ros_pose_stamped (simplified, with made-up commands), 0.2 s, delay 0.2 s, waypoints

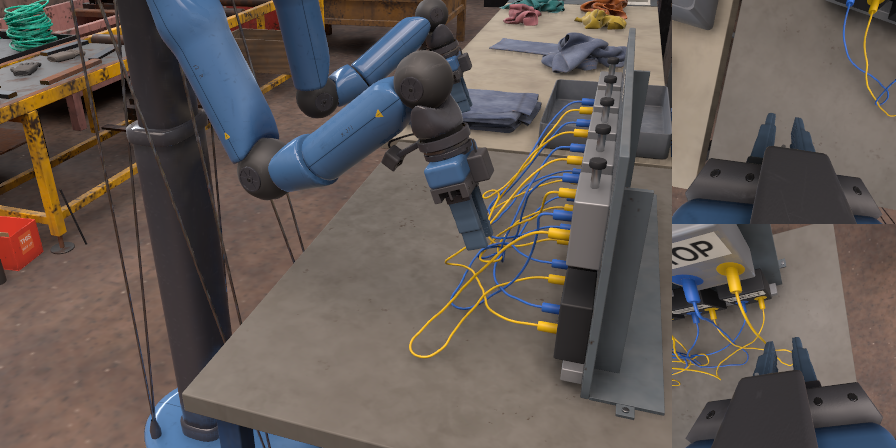R 589 -301 231, 37 -1 -93, -2 -100 0, 24. L 409 440 172, 37 3 -93, 8 -100 0, 24. Base. Camera 732 -1136 681, -35 82 -46, 93 37 -4
right_pose: {position: {x: 0.5886, y: -0.3011, z: 0.2314}, orientation: {x: 0.982, y: -0.009, z: 0.187, w: 0.002}}
right_gripper: {position: 0.0239}
left_pose: {position: {x: 0.4090, y: 0.4403, z: 0.1724}, orientation: {x: -0.981, y: -0.041, z: -0.191, w: 0.009}}
left_gripper: {position: 0.0244}
base: {forward: 0.0000, left: 0.0000, turn_left: 0.000}

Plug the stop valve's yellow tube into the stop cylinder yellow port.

right_pose: {position: {x: 0.5159, y: -0.3569, z: 0.2072}, orientation: {x: 0.983, y: 0.001, z: 0.183, w: 0.002}}
left_pose: {position: {x: 0.4088, y: 0.4398, z: 0.1725}, orientation: {x: -0.981, y: -0.041, z: -0.191, w: 0.009}}
base: {forward: 0.0008, left: -0.0001, turn_left: 0.001}
